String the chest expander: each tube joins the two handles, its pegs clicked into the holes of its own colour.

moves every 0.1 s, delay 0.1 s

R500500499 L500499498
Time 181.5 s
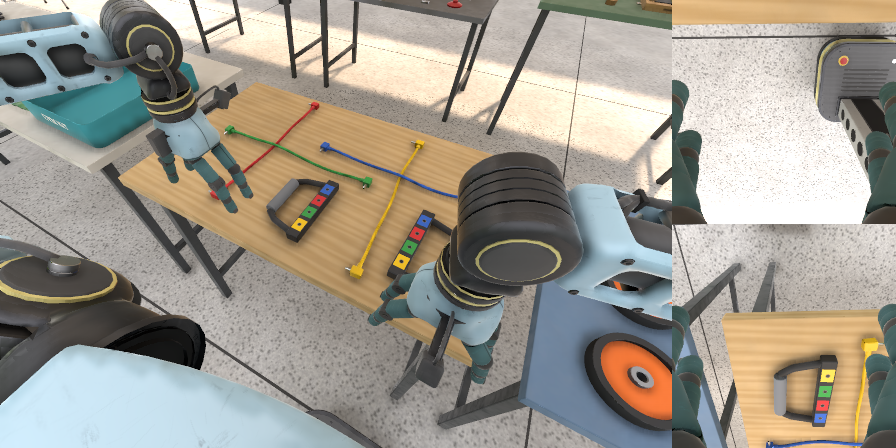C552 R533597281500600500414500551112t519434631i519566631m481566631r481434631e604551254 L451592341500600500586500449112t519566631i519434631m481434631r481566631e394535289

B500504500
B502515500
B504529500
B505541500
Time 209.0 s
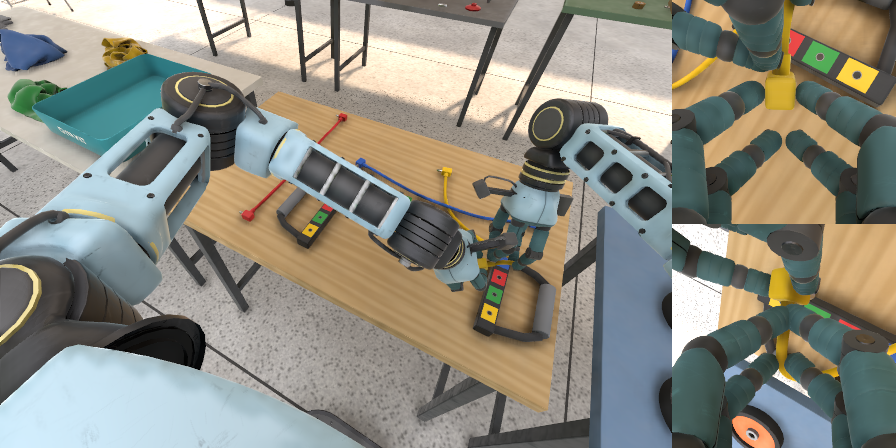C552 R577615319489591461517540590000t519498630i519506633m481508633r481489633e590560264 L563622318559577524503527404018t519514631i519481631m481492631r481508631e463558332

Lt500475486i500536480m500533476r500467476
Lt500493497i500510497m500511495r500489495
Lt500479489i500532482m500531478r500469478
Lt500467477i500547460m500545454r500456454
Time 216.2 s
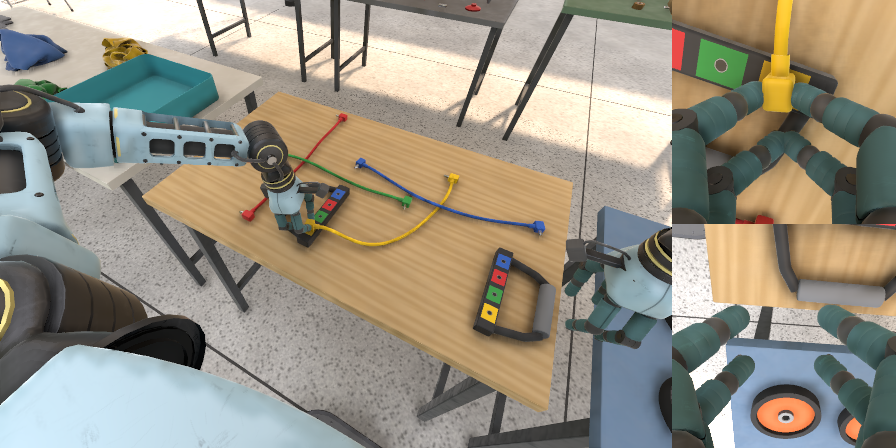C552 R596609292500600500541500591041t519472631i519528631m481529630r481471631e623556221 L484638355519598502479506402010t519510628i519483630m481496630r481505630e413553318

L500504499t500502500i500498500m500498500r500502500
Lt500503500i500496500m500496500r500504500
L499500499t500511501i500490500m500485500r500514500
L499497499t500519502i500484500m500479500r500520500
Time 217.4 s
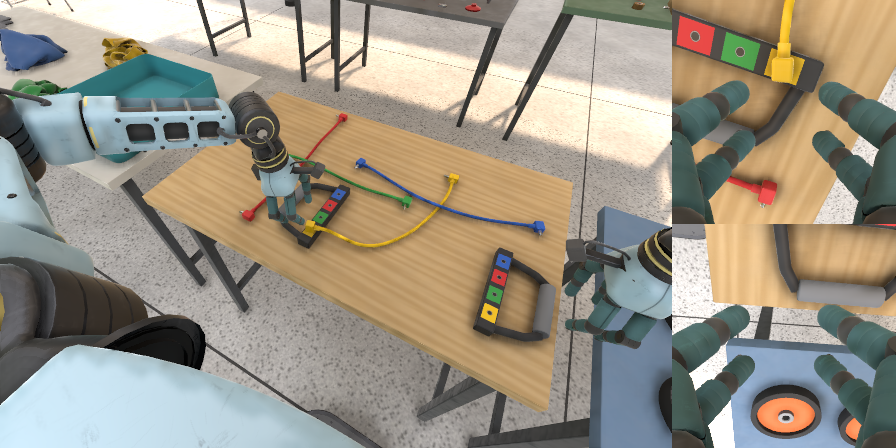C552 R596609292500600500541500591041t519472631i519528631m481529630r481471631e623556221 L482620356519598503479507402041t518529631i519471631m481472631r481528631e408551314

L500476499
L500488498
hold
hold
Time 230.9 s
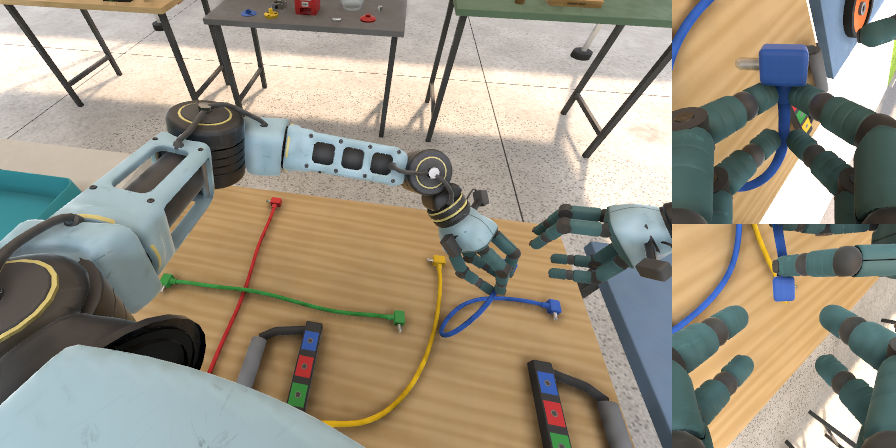C552 R589604315440577523440438551043t519471631i519529631m481530630r481471631e620567225 L570615309561563452548422459004t519509630i519490630m481490632r481509632e461565332

hold
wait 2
R494506501501499499500t500505500i500495500m500496500r500504500
R488513503
R483520504502498499500t500505500i500495500r500504500
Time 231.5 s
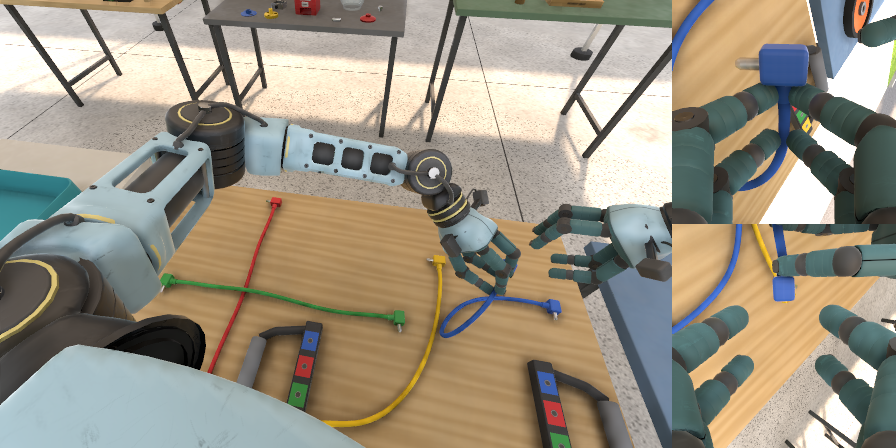C552 R589605315440577523440438551041t519472631i519529631m481529630r481471631e620567225 L570615309561563452548422459004t519509630i519490630m481490632r481509632e461565332

R481523505t500505500i500495500m500496500r500504500
R482522505t500505500i500495500r500504500
R485518504t500505500i500495500m500496500r500504500
R490512502t500505500i500495500m500496500r500504500
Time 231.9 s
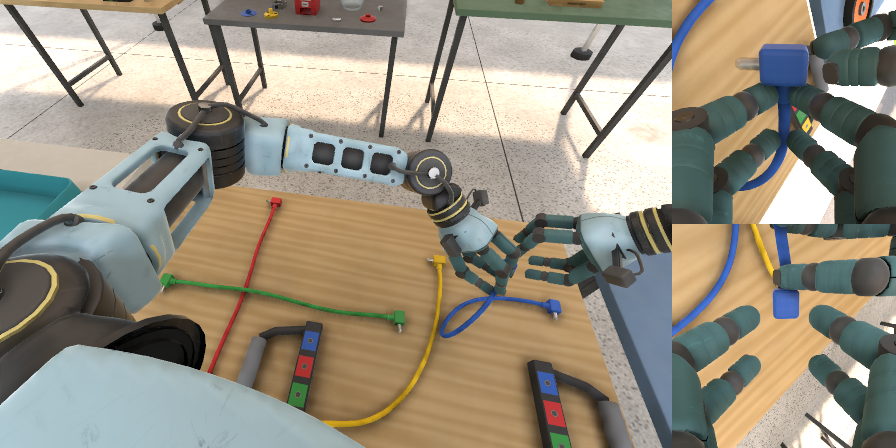C552 R584611317441577523439438549027t519479631i519522631m481524630r481476631e619570227 L570615309561563452548422459004t519509630i519490630m481490632r481509632e461565332

R494506501t500505500i500495500r500504500
Rt500505500i500495500m500497500r500504500
Rt500505500i500498500m500496500r500504500
Rt500502500i500501500m500497501r500504501
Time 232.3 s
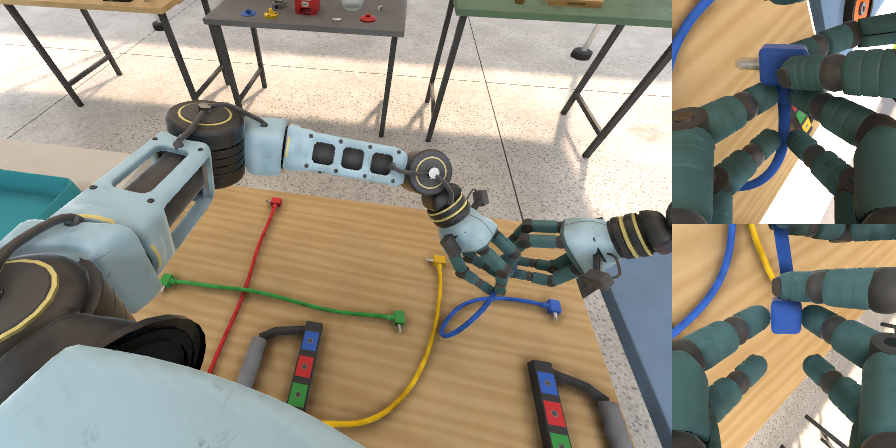C552 R581615318441577524439438549016t519485631i519517631m481520630r481481631e618571228 L570615309561563452548422459004t519509630i519490630m481490632r481509632e461565332

Rt500499500m500497501r500504501
Rm500496501r500504501
Rm500495500r500505500
Rm500494500r500506500
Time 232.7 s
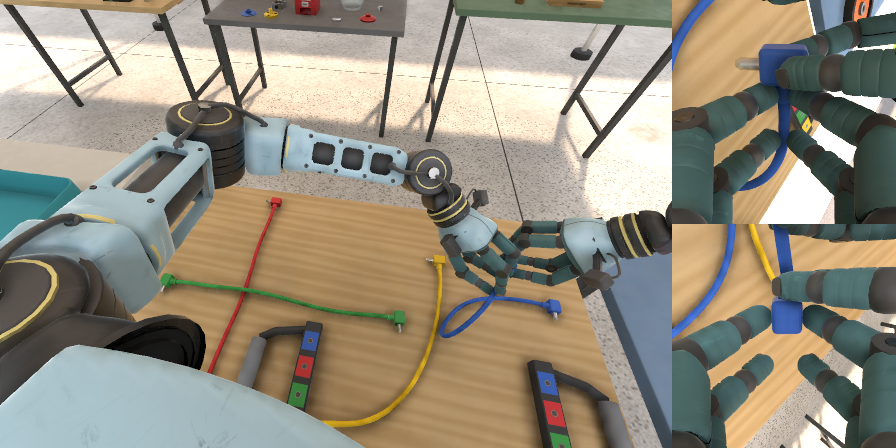C552 R581615318441577524439438549017t519485631i519519631m481517631r481485632e618571228 L570615309561563452548422459004t519509630i519490630m481490632r481509632e461565332

Rm500494500r500506500
Rm500494500r500506500
Rm500494500r500506500
Rm500494500
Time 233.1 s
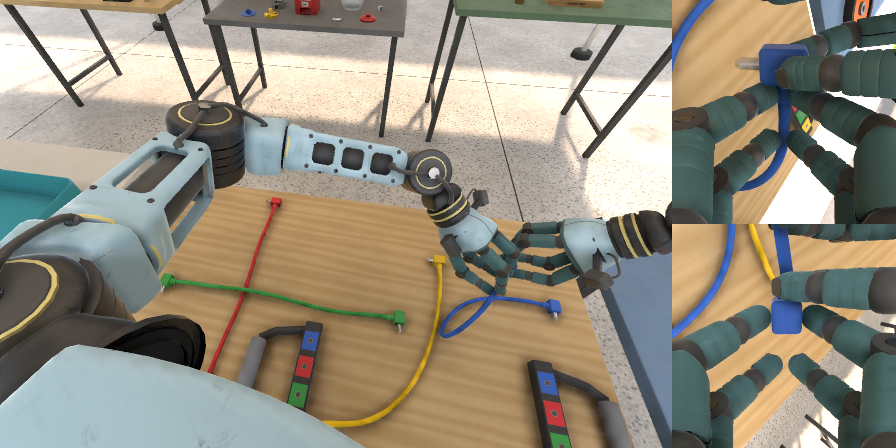C552 R581615318441577524439438549018t519485631i519518631m481510631r481492632e618571228 L570615309561563452548422459004t519509630i519490630m481490632r481509632e461565332

Rt500517493i500475489m500477487r500523486
Rt500505500i500495500m500496499r500502499
Rt500507497i500488496m500486493r500515493
Rt500523487i500465479m500465474r500536473 Lt500467475i500545456m500549449r500452449
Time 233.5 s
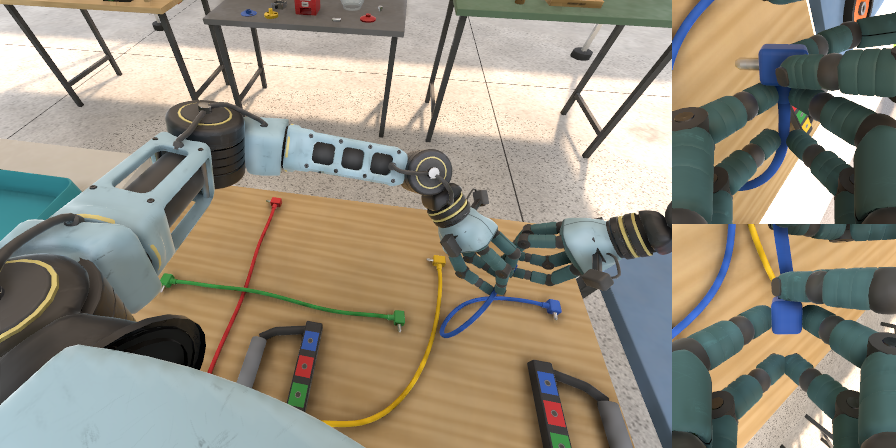C552 R581615318441577524439438549014t519487631i519517631m481506631r481495632e618571228 L570615309561563452548422459004t519509630i519490630m481490632r481509632e461565332

Rt500535473i500451455m500453449r500548448 Lt500485490i500527481m500530477r500470477
Rt500536471i500449449m500452442r500548441 Lt500509500i500495499m500496497r500504497
Rt500535472m500452442 Lt500518501i500482501m500481499r500519499
Rt500534474i500449448 Lt500520502i500479502m500479500r500521500
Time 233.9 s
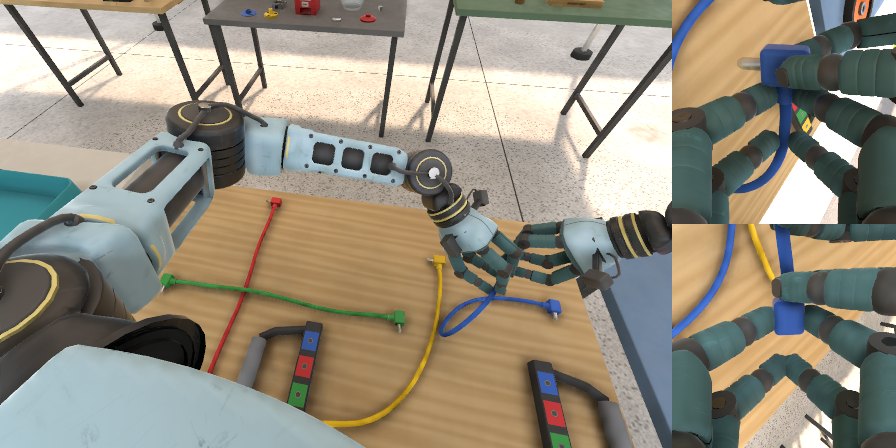C552 R581615318441577524439438549010t519490629i519516631m481505631r481497631e618571228 L570615309561563452548422459010t519514629i519488629m481489630r481511630e461565332

Lt500513502i500484502
Lt500504500i500494500m500493500r500506500
Lt500499500i500499500m500499500
L499499500m500501500
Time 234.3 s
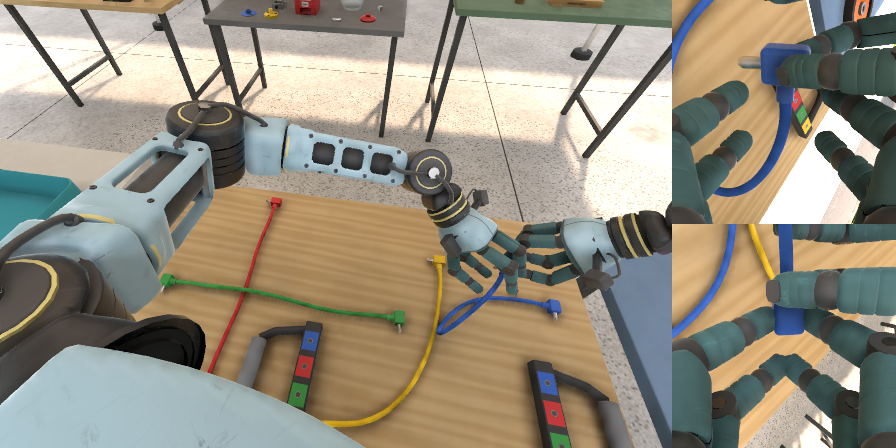C552 R581615318441577524439438549010t519490629i519516631m481505631r481497631e618571228 L570615309561563452548422459042t519529631i519471631m481470631r481529631e461565332

L498498500
L493494503
L487487508
R499500497499501500500 L481481515500500501500
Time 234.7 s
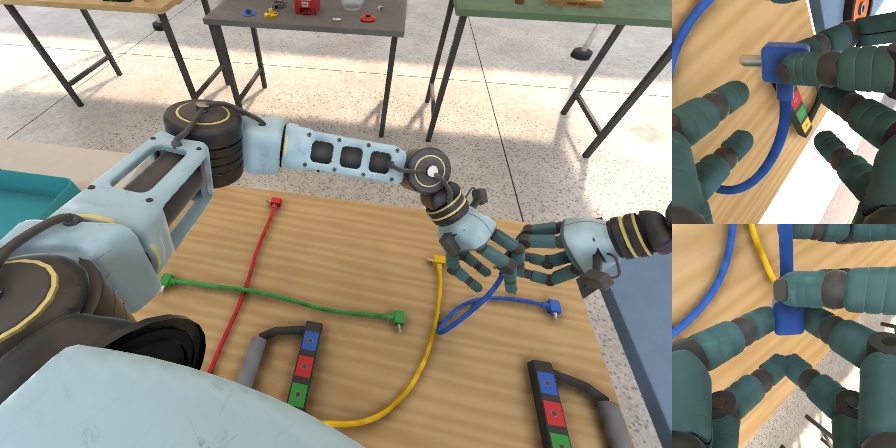C552 R581615318441577524439438549010t519490629i519516631m481505631r481497631e618571228 L569614309561563452548422459041t519529631i519471631m481471631r481529631e461565332

R500500495498504500500 L477477520501499502500
R504502487493509499500 L479480526503498507500
R508504478488517498500 L484489533507495516500
R513506469483524497500 L491499540511492524500
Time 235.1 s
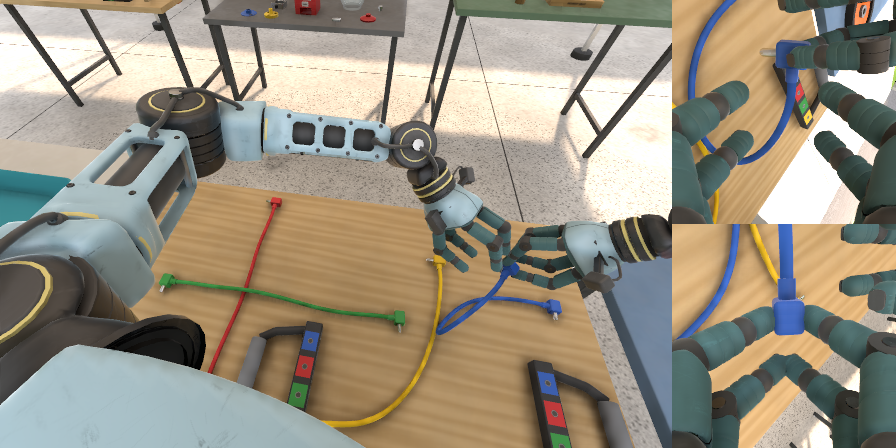C552 R583615314443579524443442558010t519490629i519516631m481505631r481497631e620571225 L562608318558568455554427458041t519529631i519471631m481471631r481529631e455560333

R516508463480529497500e511487470 L497505545514490530500
R517508460480531497500 L499509548516488533500
R517508460480532497500 L500510550518486534500
R516509460481533497500t500534475i500449447 L500511551519485533500
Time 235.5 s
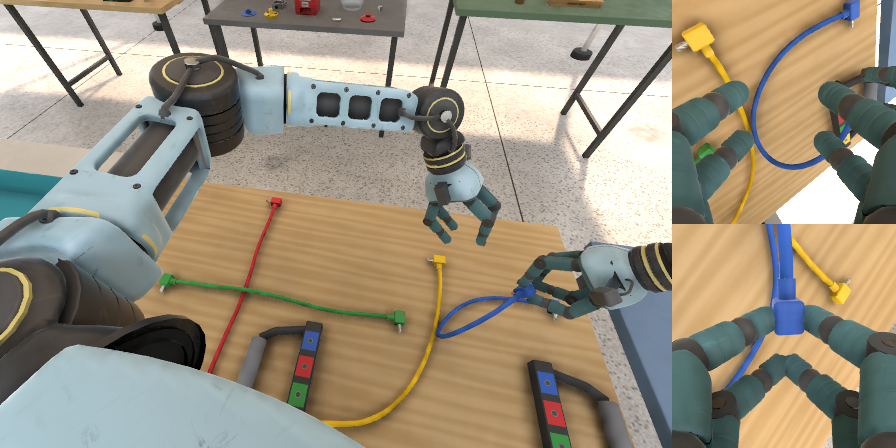C552 R587618304453585523462457582010t519490629i519516631m481505631r481497631e622568217 L561611332538588471576452457041t519528631i519471631m481471631r481529631e463552332

R516508460482534497500 L500510550520485532500
R516508460483534497500 L500509544519487528500
R516508460484535497500 L500506532515490521500
R516509460485535496500 L499503520510493513500
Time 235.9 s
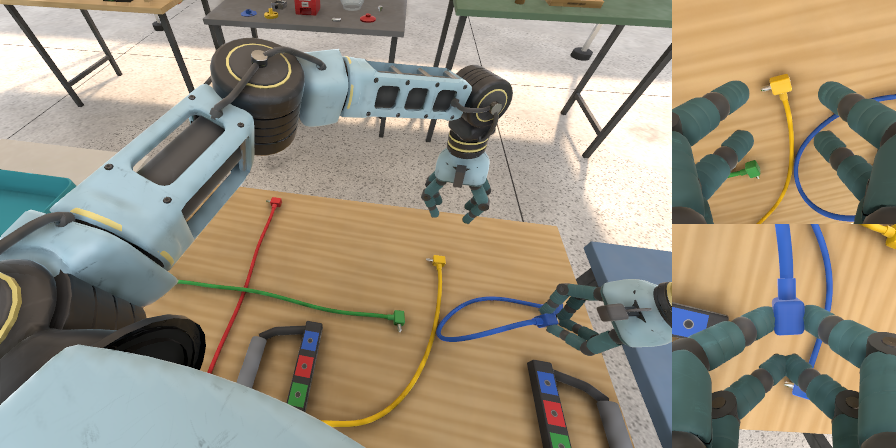C552 R593621291465591522496475597010t519490629i519516631m481505631r481497631e624564205 L560614348508599493593490464041t519528631i519471631m481471631r481529631e482547327

R515509461486535496500 L499501510506496507500
R513509465488532496500
R510508472490527497500
R507506480493519498500
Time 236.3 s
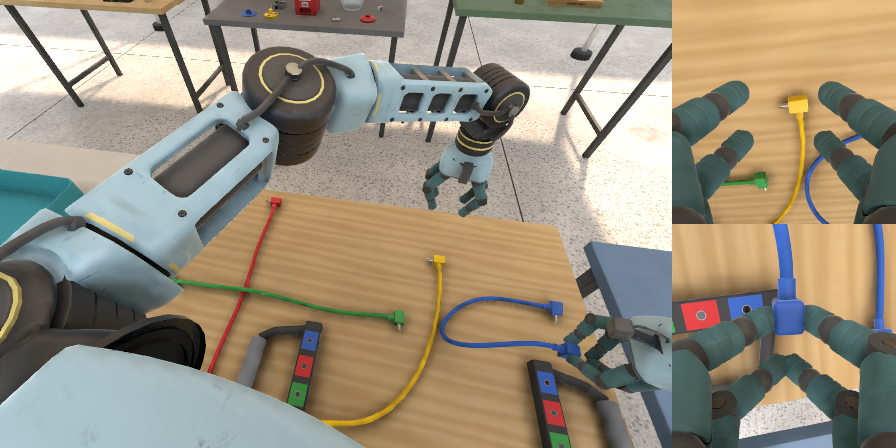C552 R599624279477595519533489594010t519490629i519516631m481505631r481497631e624562194 L560615352500600499595500468041t519528631i519471631m481471631r481529631e490547323

R503504489496511498500
Rt500533476
R499500499 L498500499
Ri500449445
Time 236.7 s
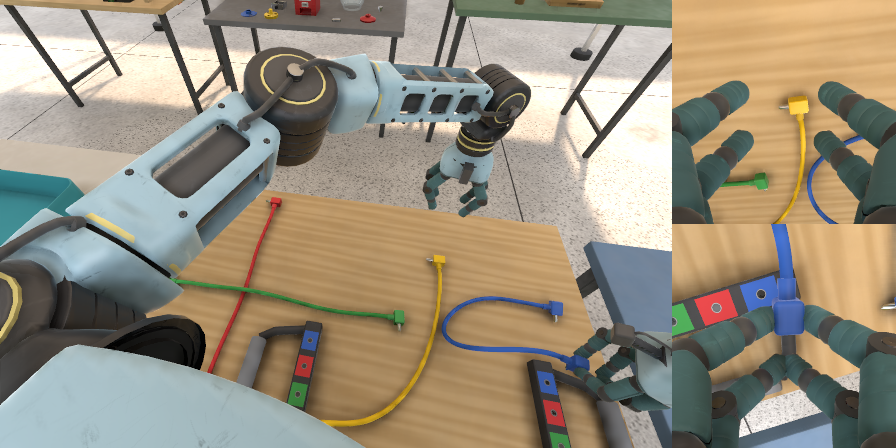C552 R600626275481597518545492589010t519490629i519516631m481505631r481497631e623561191 L560615352500600500595500468041t519528631i519471631m481471631r481529631e490548323

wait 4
R498499500 L497499500
hold
hold
hold
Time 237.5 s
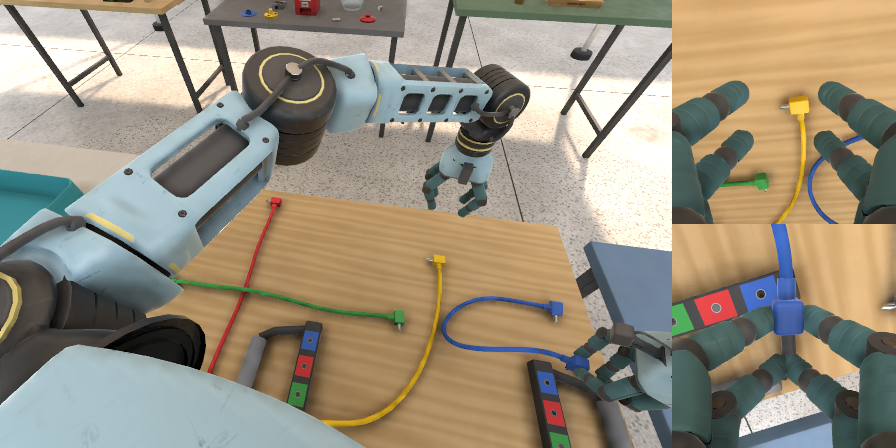C552 R600626275481597518545493589010t519489629i519516631m481505631r481497631e623561191 L560615352500600500595500468041t519528631i519471631m481471631r481529631e490547323

hold
R495505497
R492511494499501499500
R488518491498502498500
R487521490498502497500
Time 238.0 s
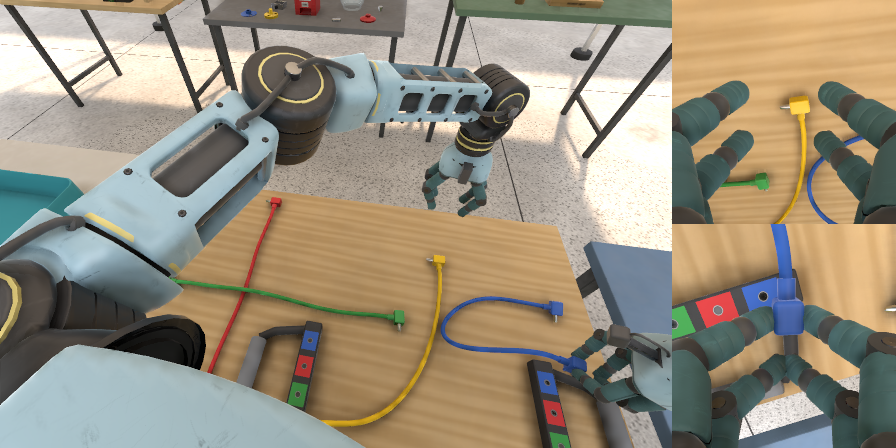C552 R599628274482597517545493589010t519489629i519516631m481505631r481497631e623562191 L560615352500600500595500468041t519528631i519471631m481471631r481529631e490547323

R489521492
R494518495
R497515497
R498512499
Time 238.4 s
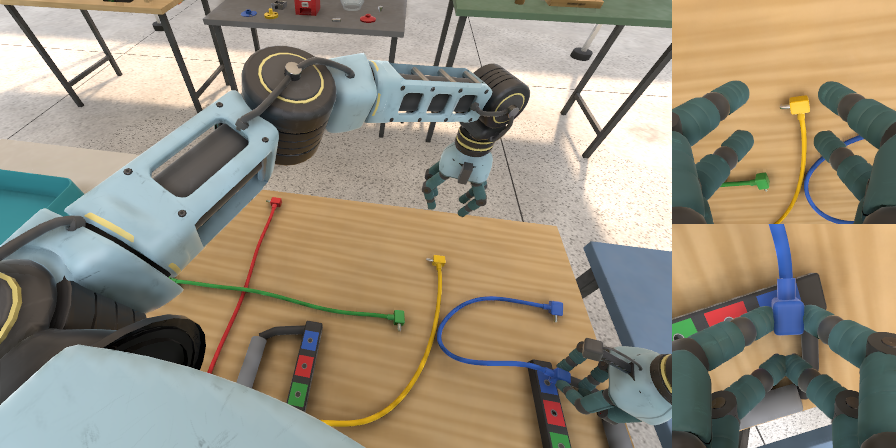C552 R596635272484597516546493589010t519489629i519516631m481505631r481497631e623563191 L560615352500600500595500468041t519528631i519471631m481471631r481529631e490547323

R499512499
R499514499t500533477i500450445
R499517499
R499517499
